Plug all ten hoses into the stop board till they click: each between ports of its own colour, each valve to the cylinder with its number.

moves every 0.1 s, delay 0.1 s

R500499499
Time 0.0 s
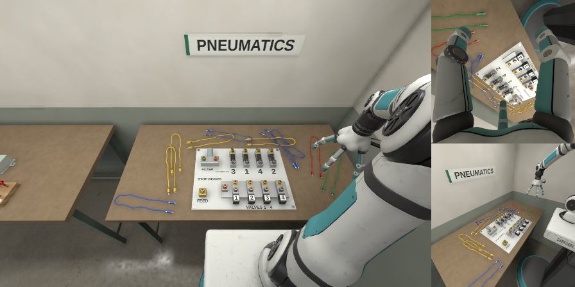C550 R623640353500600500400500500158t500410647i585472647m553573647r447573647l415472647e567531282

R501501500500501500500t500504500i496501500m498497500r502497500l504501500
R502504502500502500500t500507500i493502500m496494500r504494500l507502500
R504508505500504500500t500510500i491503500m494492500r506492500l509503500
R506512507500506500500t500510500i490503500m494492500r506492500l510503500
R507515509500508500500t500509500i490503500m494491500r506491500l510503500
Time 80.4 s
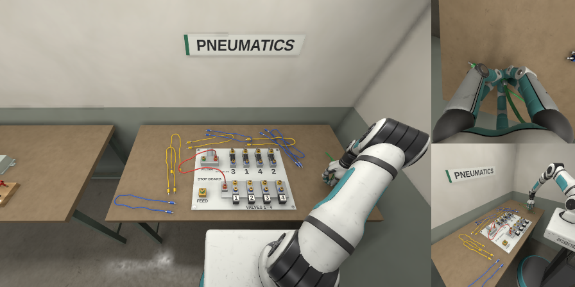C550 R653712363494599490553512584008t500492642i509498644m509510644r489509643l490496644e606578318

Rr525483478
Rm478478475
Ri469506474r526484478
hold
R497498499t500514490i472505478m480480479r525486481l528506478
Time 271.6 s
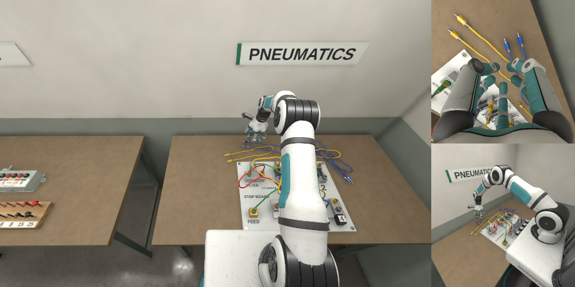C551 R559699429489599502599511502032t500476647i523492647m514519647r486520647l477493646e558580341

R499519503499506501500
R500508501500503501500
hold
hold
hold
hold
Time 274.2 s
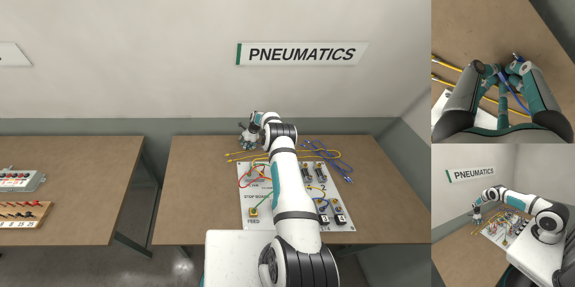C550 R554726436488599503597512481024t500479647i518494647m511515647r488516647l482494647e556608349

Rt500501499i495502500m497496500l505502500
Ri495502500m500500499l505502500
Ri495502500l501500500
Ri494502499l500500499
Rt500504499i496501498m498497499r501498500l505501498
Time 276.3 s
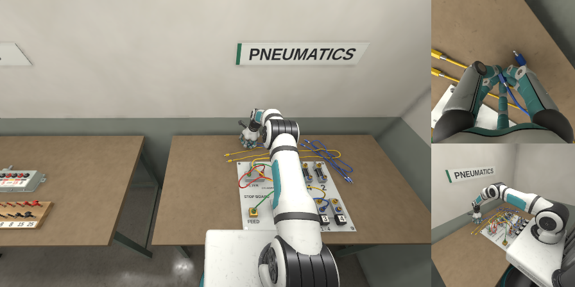C551 R554722436488599503597512481018t500483646i510497646m509510645r488516646l487496647e556604348

R500494499t500526482i466510469
R500492499m479473472r522471473
R500488499t500519486
R501485499
R501484498
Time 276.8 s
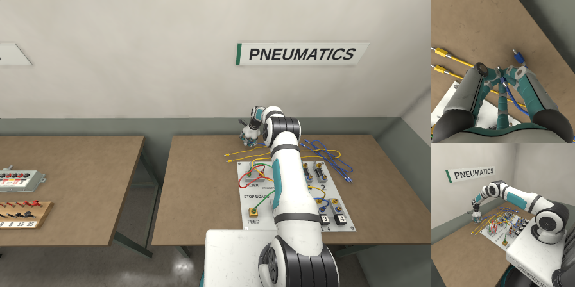C551 R554717436488599503597512481012t500489643i509498646m509509645r489514645l488496646e556600347

R501485499
R500488499
R500493499
hold
hold
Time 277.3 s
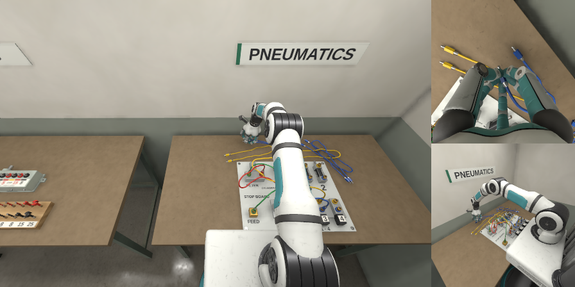C551 R554712436488599503597512481012t500489643i509498646m509509645r489514645l488496646e556596347

hold
Rt500517488i468510473m480476475r520474477l533511472
Rt500512493i475507481m484481483r515480484l527508480
Rt500506496i482505488m489487489r511486490l520506487
Rt500504498i486504491m491491492r509490493l515505490
Rt500502499i489503494m493493495r507493496l512504493
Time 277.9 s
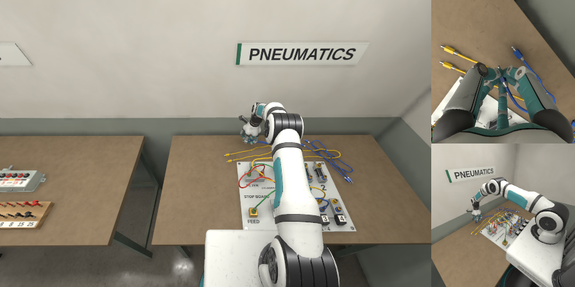C551 R554712436488599503597512481013t500488643i510497646m509509645r488514645l488496647e556597347

Rt500501500i492503495m495495496r505495497l510504494
Rt500503499i490503494m493493495r506493496l512505493
Rt500511493i479507484m486483486r513483487l523508484
Rt500520486i468510472m480474474r520473476l533511472
Rt500521485i466511469m478472471r521471473l536512468
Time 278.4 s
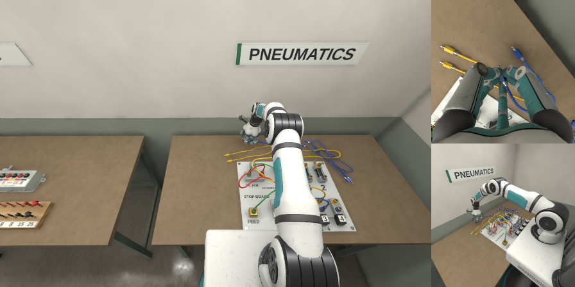C551 R554712436488599503597512481014t500488644i510497646m509510646r488515646l488496647e556597347

hold
Rt500520485m478474471r521474475l534512469
Rr522478477l534510470
hold
hold
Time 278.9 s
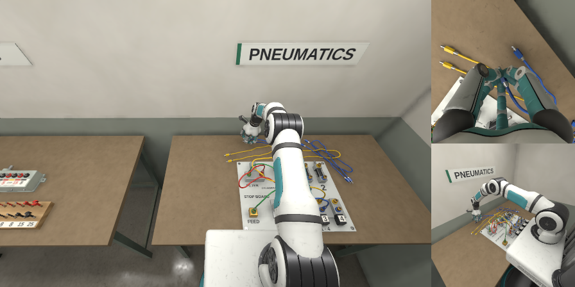C551 R554712436488599503597512481010t500490643i509497645m509509645r488510644l489497646e556597347

Rt500514490i473509478m481479479r519484484l528507478
Rt500508495i480506486m486486487r515491491l521505487
Rt500505497i485505490m488490491r512496494l516503491
Rt500502498i488503493m490492493r510499496l512502493
Rt500500499i490502495m492494495r509500497l510501495
Rt500499500i492502496m493495496r508501498l508500496
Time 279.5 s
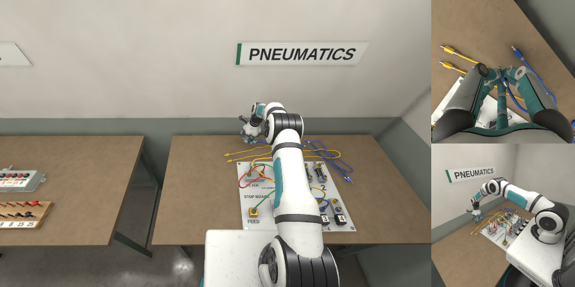C551 R554712436488599503597512481012t500489643i510497646m510510646r488512645l488497646e556597347

Rt500498502i494501497m494497497r506502499l506499498
Rt500505498i484505490m488489491r510490493l516505490
Rt500514491i473508478m481479480r517479482l528508478
Rt500520485i465511468m477472470r522473473l535510468
Rl535510469
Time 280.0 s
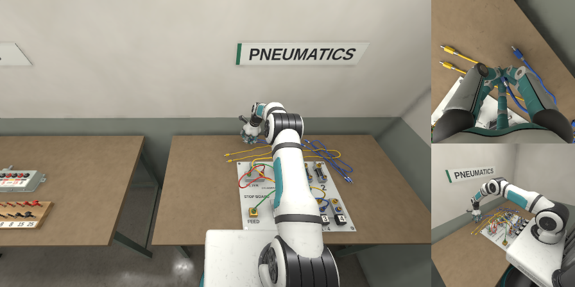C551 R554712436488599503597512481011t500490643i510497646m510510646r488512645l489497646e556597347

Rt500516488r521477475
Rm477474471r521477476
hold
R500493497t500523480i458513452m472467455r527470462l542513454
R498485495t500525478i456514448m471465451r528468458l544513450
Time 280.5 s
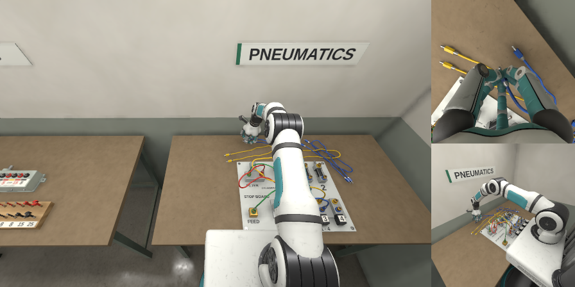C551 R554711435488599503597512481008t500492641i509498645m510509645r489510644l490497645e556595346

R495472492t500525478i456514447m471465450r528468457l544513449
R493460489i457513448
R495452486500500499500m470465450
R499451483500499497500r529469457
R508453480501497496500
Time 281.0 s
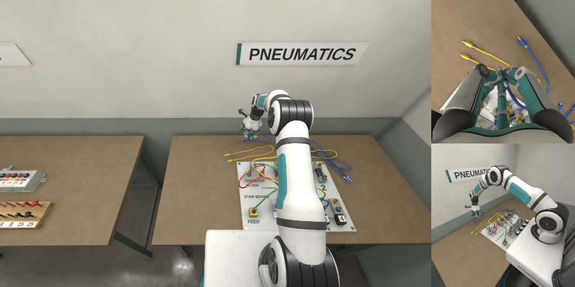C551 R551693430489599503598511481007t500493641i509498645m510508645r489510644l490498645e554580342

R519458477501495494500
R530465476501494492500
R537473475502494491500
R540479475502493490500
R542481475502493489500
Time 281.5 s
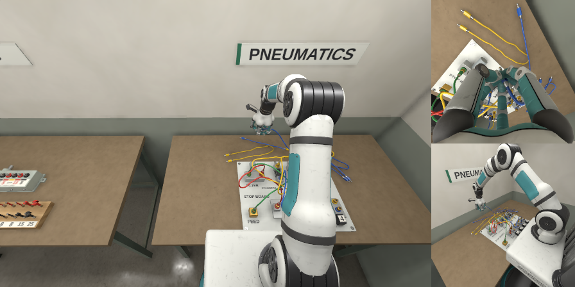C550 R565673418502600507600499491007t500493641i509498645m510508645r489510644l490498645e556559328

R543483475502492488500
R543484473501492487500
R541487471501492487500t500523479i456513447m470465449r530469457
R541490470501492487500
R540493467500492487500
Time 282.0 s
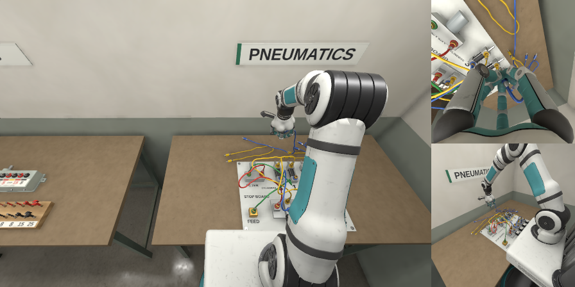C550 R589665404523597512597476506007t500493640i509498645m510508645r489510644l490498645e559546316

R538496465500492487500
R536499463500492487500
R534503461499493488500
R530511462499494489500
R524520464499495489500t500523481r530470458l544512449
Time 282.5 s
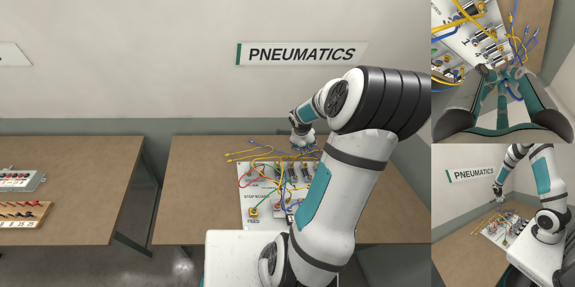C550 R610665385542589517587455520007t500493640i509498645m510508645r490510644l490498645e562539304

R512530471499495490500
R499539480499495491500
R492545488499496493500
R492546493500498495500
R495542496
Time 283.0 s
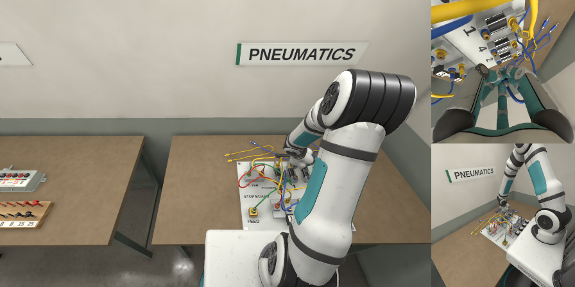C550 R612686373554582519577443528007t500493641i509498645m510508645r490511644l490498645e565544311

R498535497i456514446m469466448
R499526497
R499517498
R500509499t500525478i456514448m471465451r527467456l544513449
hold
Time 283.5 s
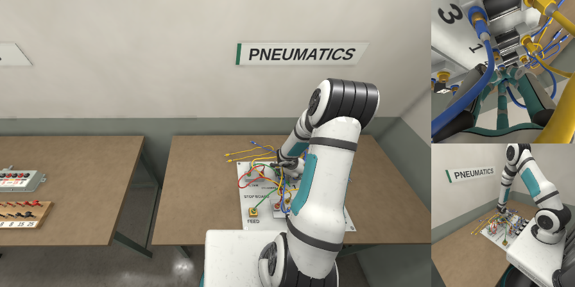C550 R611702372555581520576442528007t500493641i509498645m510508645r490511644l490498645e567555323

hold
hold
hold
hold
hold
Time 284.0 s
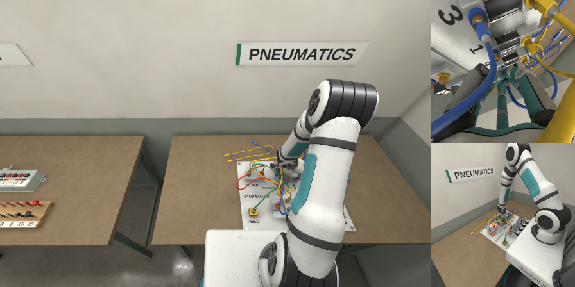C550 R611702372555581520576442528007t500493640i509498645m510508645r489510644l490498645e567556324

hold
R502503500499500501500
R503507500499500502500
R502508500
R501508500
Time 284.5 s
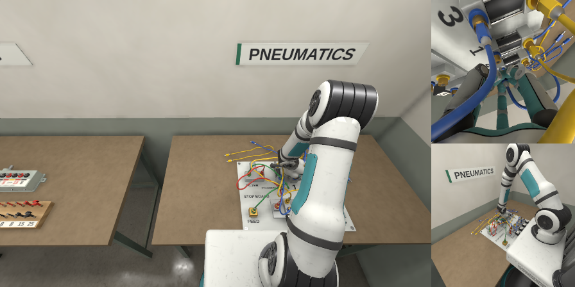C550 R612704372553583519577444529007t500493640i509498645m510508645r489510644l490498645e568557325

R500507499
R500506499
R500505499
R501505499
R501504499
